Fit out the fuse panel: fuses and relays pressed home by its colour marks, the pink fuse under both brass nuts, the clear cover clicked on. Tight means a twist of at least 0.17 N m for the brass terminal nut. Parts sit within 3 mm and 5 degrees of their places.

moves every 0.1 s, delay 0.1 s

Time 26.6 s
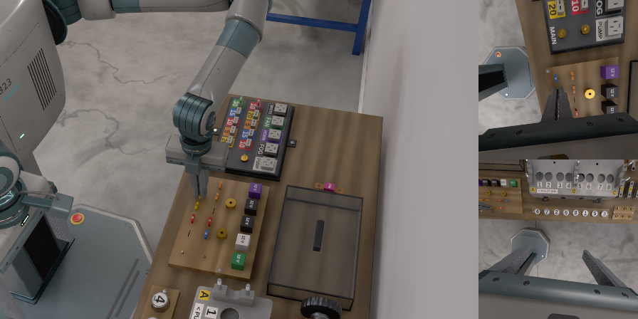C551 R425695353500600500468500405128e363658304 L478769445500600500598500478004e507682523

L515468531e497477539
L524475547e493481555
L530485559e490490569
L533493566e485497574
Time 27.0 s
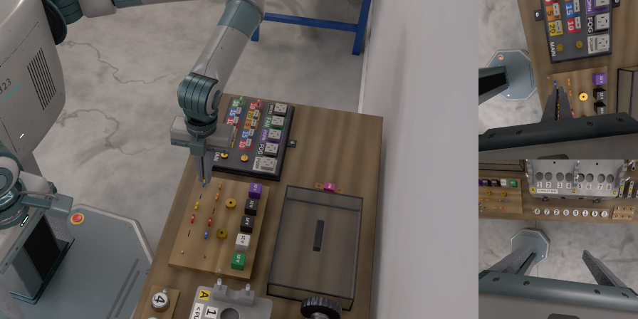C551 R425695353500600500468500405128e363658304 L482760452500600500598500478004e506676533

L535497568e481499575
L535499568
L535499568
L535499569
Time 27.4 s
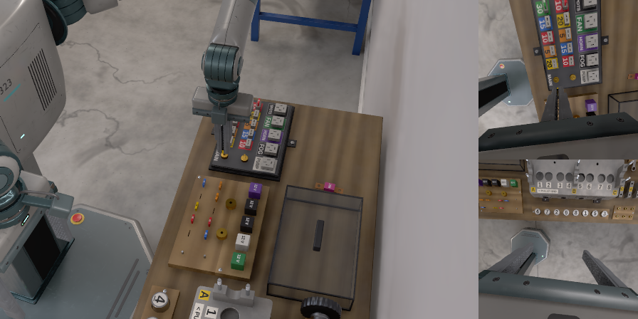C551 R425695353500600500468500405128e363659304 L493759473500600499598500478004e500675557

L534500568e470503560
L533501567e469502555
L531504561
L527508554
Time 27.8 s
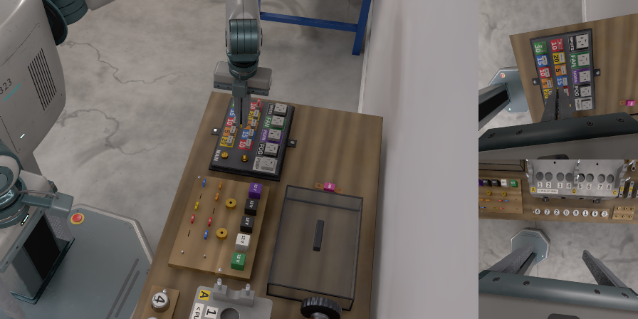C551 R425695353500600500468500405128e363659304 L504759494500600499598500478004e491676577

L520512541
L513514528
L507513516
hold
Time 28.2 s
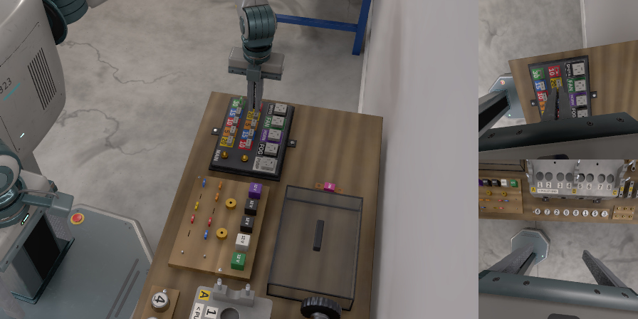C551 R425695353500600500468500405128e363659304 L512762509499600500598500478004e484679588

hold
hold
hold
hold
hold
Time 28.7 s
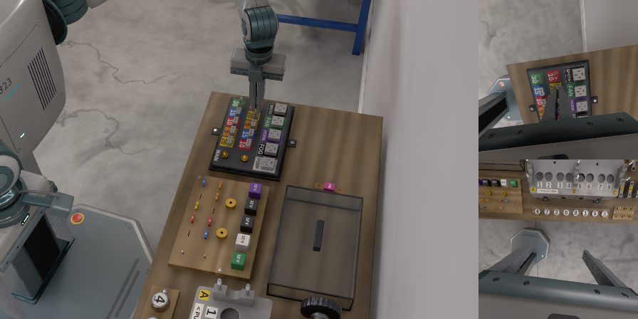C551 R425695353500600500468500405128e363659304 L513764511500600500598500478004e483680589

L499499499
hold
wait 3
L499502500
L499505500
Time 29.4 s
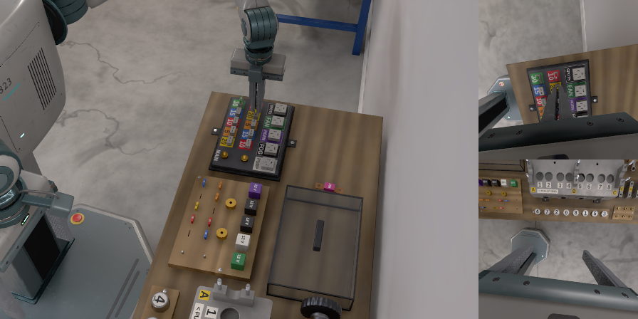C551 R425695353500600500468500405128e363659304 L513764510500600500598500478004e483680588

L500507500
L500508500
L499510501
L499512501
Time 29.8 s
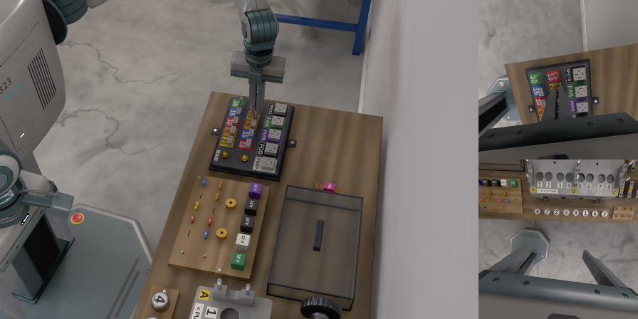C551 R425695353500600500468500405128e363658304 L513766510500600500598500478004e483681588

L499516501
L499517500
L499510500
L499505501
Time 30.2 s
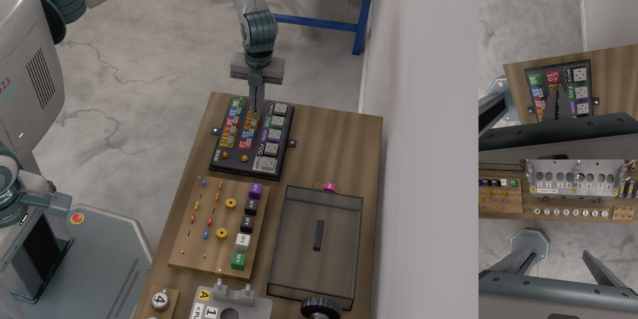C551 R424695353500600500468500405128e363658304 L513767510500600500598500478004e484681588

L499501501
L499497501
hold
hold
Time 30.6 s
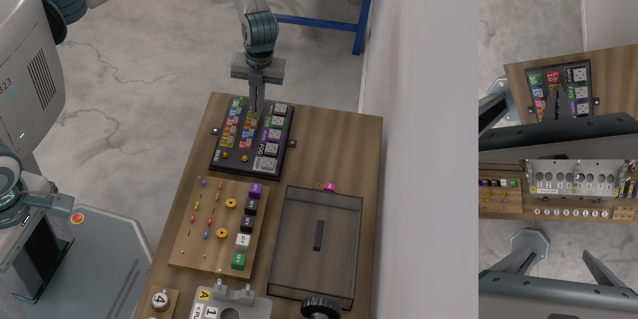C551 R425695353500600500468500405128e363659304 L513767510499600500598501478004e484681588

hold
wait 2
L499498500
L499499500500500500513
L499500500
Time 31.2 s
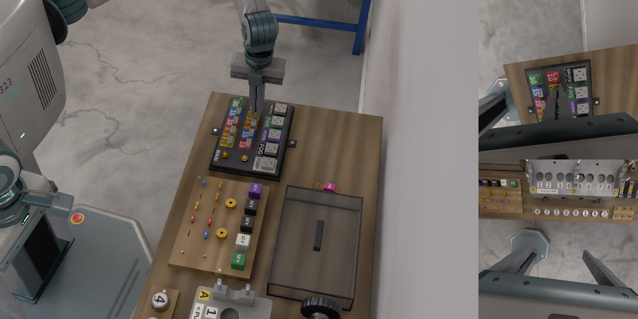C551 R425695353500600500468500405128e363659304 L513767510500600500598500478004e483681588

hold
hold
L499499500
L499492500
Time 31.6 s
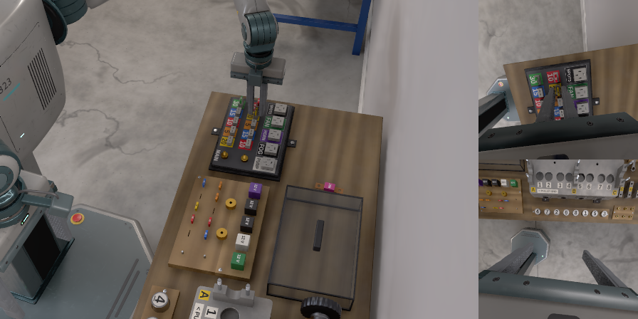C551 R425695353500600500468500405128e363659304 L513767510500600500598500478017e483682588

L498485498e501492498
L492479487e506488491
L484477474e512486483
L475481459
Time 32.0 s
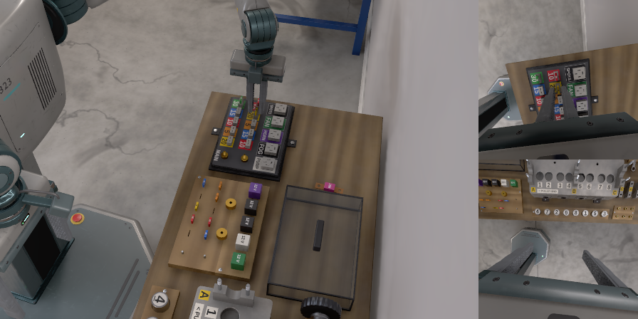C551 R425695353500600500468500405128e363659304 L512764509500600500598500478017e484680588

L469487448
L465493441
L463497439
L462498438e530496440
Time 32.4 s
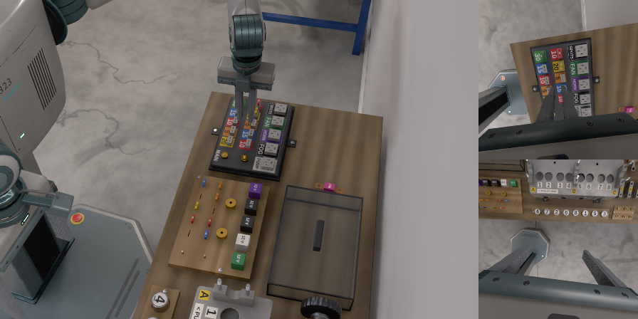C551 R425695353500600500468500405128e363659304 L504759494500600500598500478017e491677577

L463499438e528495436
L462499438e525495432
L462501439
L464504441
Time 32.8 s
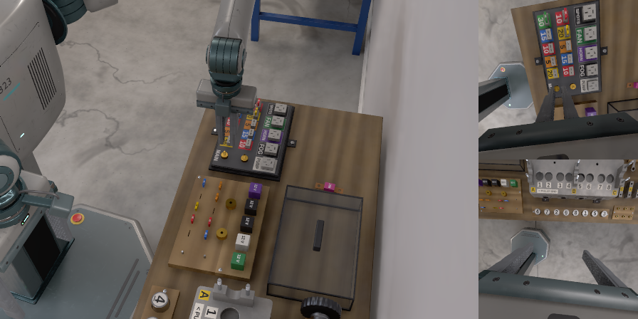C551 R425695353500600500468500405128e363658304 L493759475500600501598500478017e500675557

L466509445
L474519458
L483527473
L491527487
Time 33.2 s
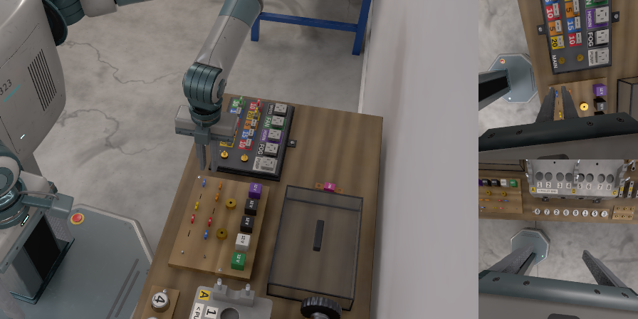C551 R425695353500600500468500405128e363659304 L482762457500600501598500478017e505677536

L496523496
L498515500
hold
hold
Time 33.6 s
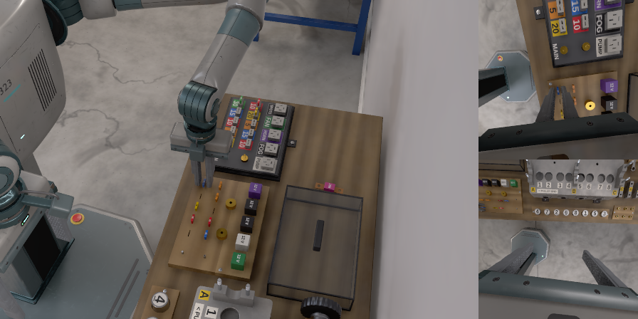C551 R425695353500600500468500405128e363659304 L480770453500600500598500478017e506683532

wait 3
L499499501
hold
L499499501
hold
hold
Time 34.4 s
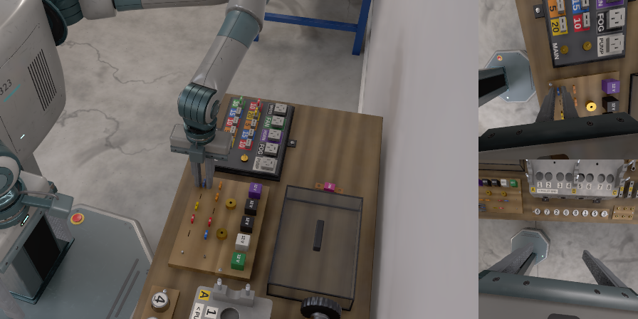C551 R425695353500600500468500405128e363659304 L480771453500600500598500478017e506683532

L500499502500500500483
hold
hold
hold
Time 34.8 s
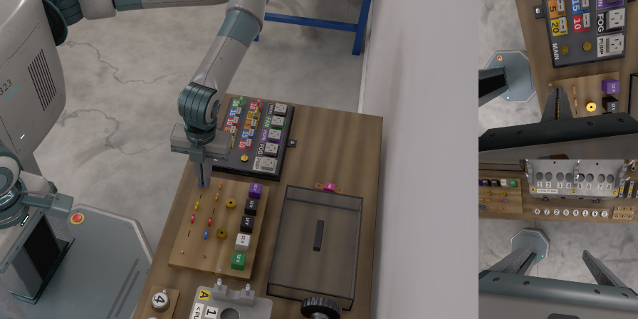C551 R425695353500600500468500405128e363659304 L480770454500600500598500478004e506683532

L499496501e500495499
L499489501
L500480504
L503470510
L507468523
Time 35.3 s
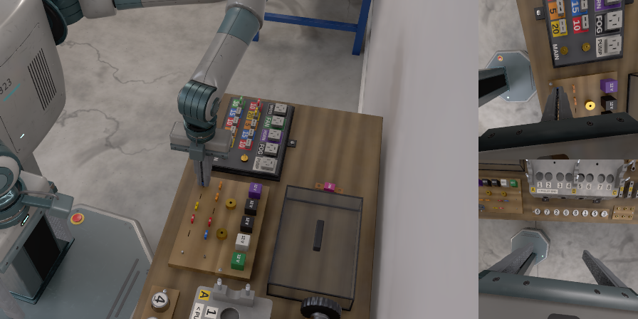C551 R425695353500600500468500405128e363658304 L480768454500600500598500478004e506681532

L513474540
L518483554e487490563
L521491562e482493569
L522496565
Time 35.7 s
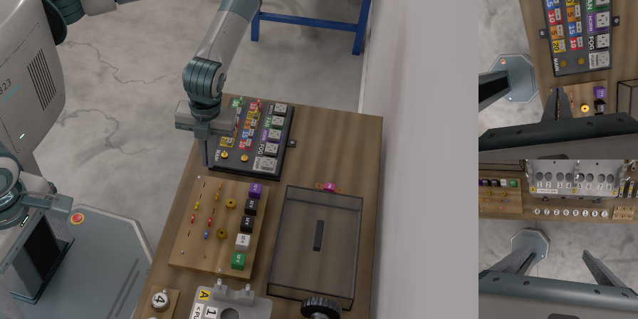C551 R425695353500600500468500405128e363658304 L484760463500600500598500478004e504676545

L522499566
L522499566
L522499567
L522500565e465503562
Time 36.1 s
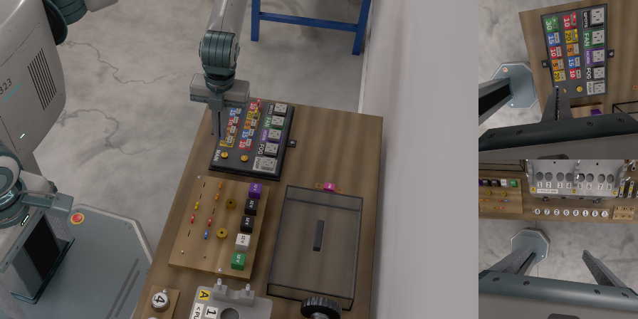C551 R425695353500600500468500405128e363659304 L491759484499600500598500478004e496676568

L521502563e465504554
L519505556e468505545
L515510547e472508538
L511513535e480507526
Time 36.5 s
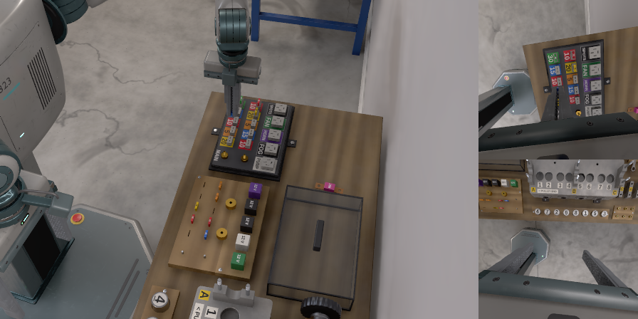C551 R425695353500600500468500405128e363658304 L498759503499600500598500478004e485677586

L507514522e489508513
L503512512e495505507
R499500500
hold
